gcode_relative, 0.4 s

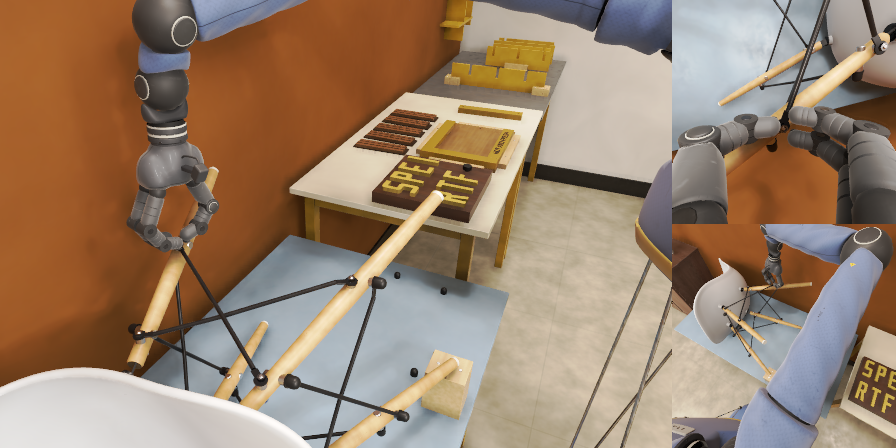R 908 -244 399, 3 11 -99, 72 69 10, 8, tips 0 -16 159, 15 14 160, -15 15 160. Base. Camera 686 528 889, -5 -86 -51, -100 6 0

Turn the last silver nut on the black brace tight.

G91 G1 X-1.2 Y-5.5 Z0.1 A0.3 B-0.2 C38.5 S7.7
